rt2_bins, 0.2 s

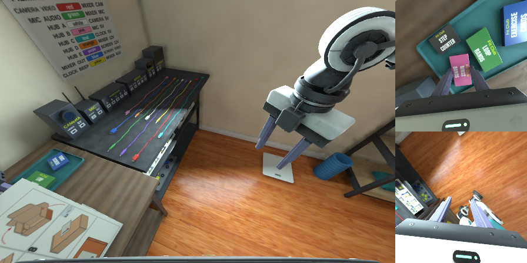R 349 -199 1053, 1 0 -100, -87 -50 0, 60. L 288 672 820, 0 0 -100, 75 -66 0, 53. Base. Head 0 47. Camera 150 0 1356, 68 0 -73, 0 -100 0

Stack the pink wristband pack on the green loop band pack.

0 128 128 128 128 128 128 135 128 128 137 128 128 128 169 128 128 128 128 128
